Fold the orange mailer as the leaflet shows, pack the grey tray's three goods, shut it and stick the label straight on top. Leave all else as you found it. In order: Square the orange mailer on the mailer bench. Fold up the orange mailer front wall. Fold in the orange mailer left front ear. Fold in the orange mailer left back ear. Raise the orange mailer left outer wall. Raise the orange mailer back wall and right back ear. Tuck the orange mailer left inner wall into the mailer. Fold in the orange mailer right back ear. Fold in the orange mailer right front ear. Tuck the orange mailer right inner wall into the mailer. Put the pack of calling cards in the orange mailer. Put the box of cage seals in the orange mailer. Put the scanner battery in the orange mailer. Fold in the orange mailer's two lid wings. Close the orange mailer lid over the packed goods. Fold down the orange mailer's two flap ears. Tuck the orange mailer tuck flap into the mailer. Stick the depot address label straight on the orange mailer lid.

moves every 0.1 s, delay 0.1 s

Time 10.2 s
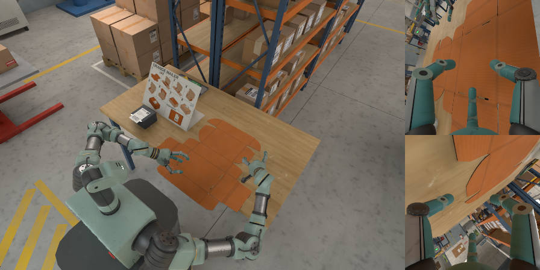C550 R573771427501558582485419557101t500453647i539522647m429541647e547758316 L476772424586551497480529407073t500545647i539478647m462477647e363741456

R511499513511502505500t500502499i494497499m506497502 L504501489509504489500e494567467
R513500515513502506500t500501500i500500499m502499500 L504502488510505487500e493570458
R517500519516502507500i501501500m508495499 L506504485512506484500e493568451
R520501521518502508500m508496499 L506505484513507483500e493557453
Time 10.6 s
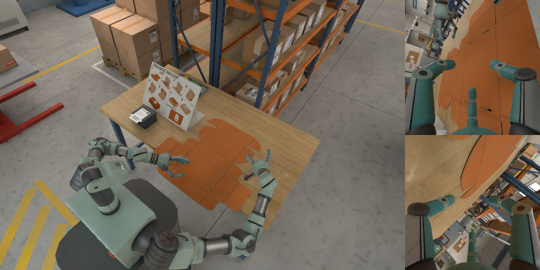C550 R578771432499544590493410544095t500455646i537521646m433539648e544762320 L479772419593538497479544413073t500545647i539478647m461477647e360764445

R514501515513502506500m508495499 L504503489510504487500e495534469
R506500507506501503500m509495499 Le498514486
Rm510495500
Rm510494500
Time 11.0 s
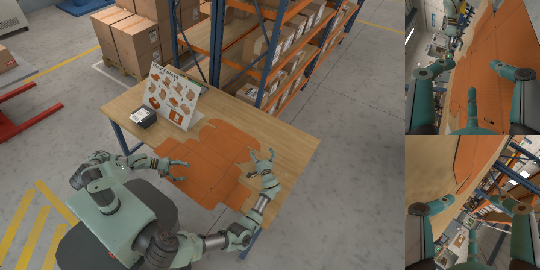C550 R583771438498531595499405531087t500454647i539522647m444532647e540765327 L480773416597525496482556419073t500545647i539478647m461477647e357779432

Rm511494500
Rm510494500
Rt500504499i495497499m504498500
R499498498t500516497i481489495m517490498
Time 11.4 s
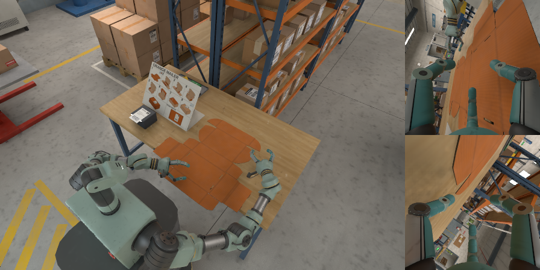C550 R583771437498531595499405531078t500455647i539522647m457525647e540765327 L480773416597525496482555419073t500545647i539478647m461477647e357779432

Rt500499500i501501500m503498500
Rt500495501i507504501m501499500
hold
hold
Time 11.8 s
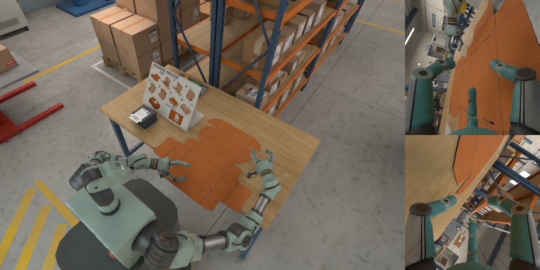C550 R583771437499531595499405531068t500458646i534520646m463521646e540765327 L480773416597525496482555419073t500545647i539478647m461477647e357779432

Rt500499500
hold
R496501501 L500505498501500499500
R493506503 L500515497503500498500e497513485
R490511506 L500520496504500497500e495518477
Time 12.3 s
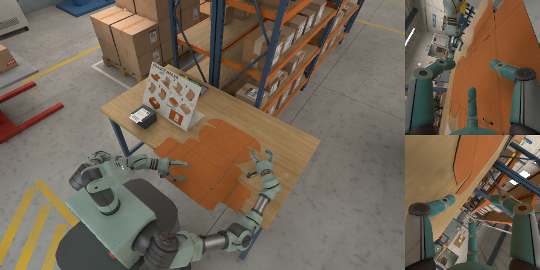C550 R582771437498531595499405531074t500455647i539523646m461522646e540765327 L480774416597524496483556419073t500545647i539478647m461477647e357779432

R489512507 L499518497505500496500e494518476
R491509506 L498513498506500495500e494514480
R494504503 L498511497507500495500e494511483
L498507498506500496500e496507488
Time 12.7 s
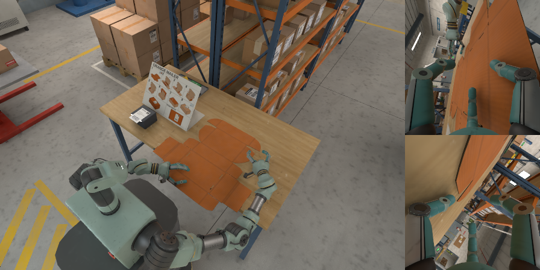C550 R579776440498531595499405531074t500455647i539523646m461522646e538768328 L480781415598519497486562423073t500545647i539478647m461477647e355785424

Le498504494
hold
Rt500499500
Lt500502500
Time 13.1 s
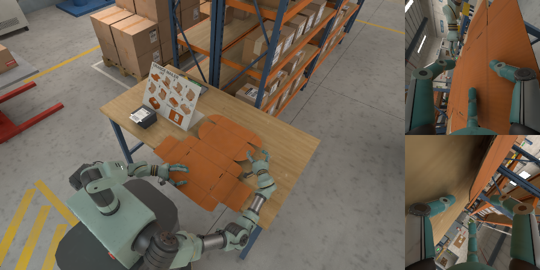C550 R579776440498531595499405531074t500456647i539523646m461522646e538768328 L480782414599516498487565425073t500544647i539478647m461477647e353788420

hold
R492499504
R482499513 Lt500502500
R472500520t500499500
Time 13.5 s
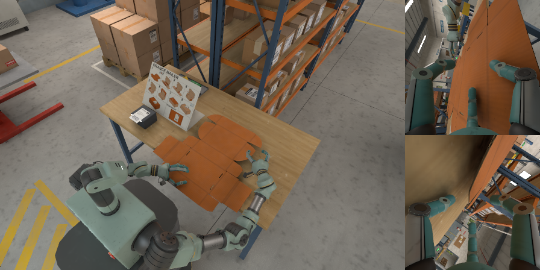C550 R577776441498532595499405532074t500455647i539523646m461522646e538768328 L480782414599516498487565425073t500544646i539478647m461477647e353788420

R469500523
R474500517504499498500 Lt500503500
R483501506509497494500t500499500
R492502498511496494500 L500494500498500502500
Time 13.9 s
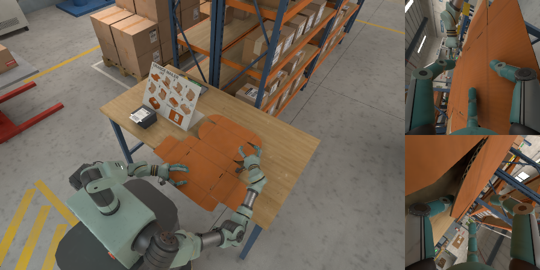C550 R568775448498530596497404529074t500455647i539523646m461522646e534770332 L480782414599516498487565425073t500545646i539478647m461477647e353788420

R497503496508498496500 L501486501495500504500t500502501e509499506
R499503499505499498500t500498500 L509484511492500507500t500502501e520499511
R499503500 L521489526490500509500t500499500e532496519
R499503500 L528496535489500509500
